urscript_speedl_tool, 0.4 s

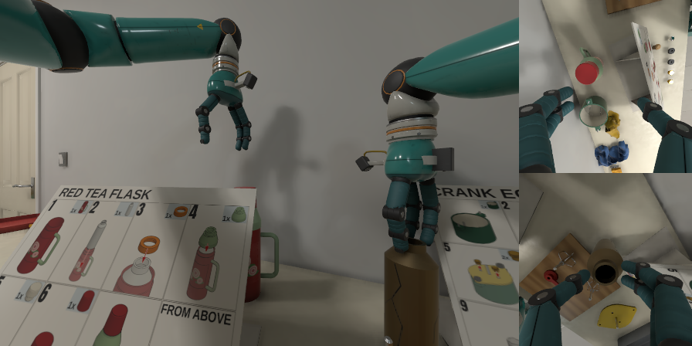R 232 99 271, 0 100 0, 86 0 52, 44, tips 0 -31 146, 12 30 146, -12 30 146. L -78 -73 401, 0 100 0, -60 0 -80, 92, tips 0 55 145, 12 -54 146, -12 -54 146. Base. Head 41 0. Camera 292, 0 0 100, 100 0 0

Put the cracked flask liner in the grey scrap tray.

speedl(in_tool([0.000, 0.000, 0.003, 0.00, 0.00, 0.00]), a=5) # right
rq_move(192) # right
set_thumb([0.000, 0.022, -0.001]) # right
set_index([0.000, -0.018, 0.000]) # right
set_middle([0.000, -0.020, 0.000]) # right
speedl(in_tool([0.000, 0.000, 0.000, 0.00, 0.00, 0.00]), a=5) # left
rq_move(69) # left
set_thumb([0.000, 0.000, 0.000]) # left
set_index([0.000, 0.000, 0.000]) # left
set_middle([0.000, 0.000, 0.000]) # left
set_base([0.000, 0.000, 0.000])
set_head([0.00, 0.00])
